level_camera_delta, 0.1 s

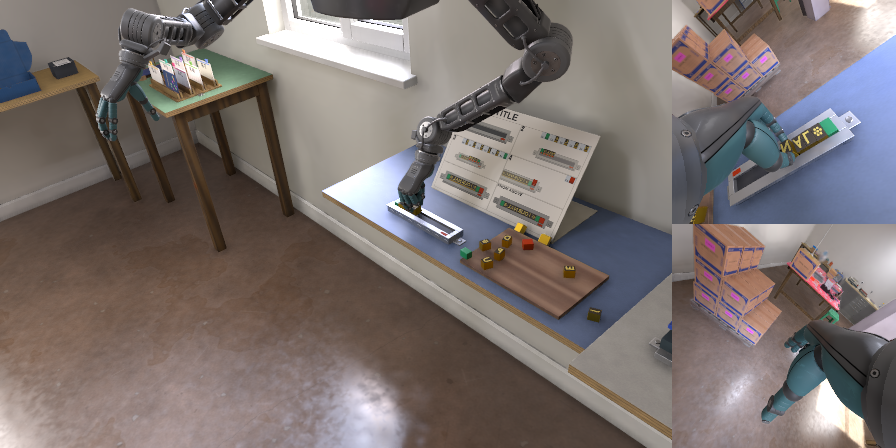R -544 461 1184, 0 100 0, -69 0 -72, 96, tips 15 -12 123, 21 106 124, 4 106 125, -13 107 122. L 113 853 1308, 14 99 10, 79 -17 58, 9, tips 15 -31 124, 15 -65 125, 6 -45 63, -10 -42 56. Base. Camera 891, -8 56 83, 99 14 0

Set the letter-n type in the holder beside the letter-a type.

R500500500 L498502498500500500491t501488497i501513497m500500500r500501500
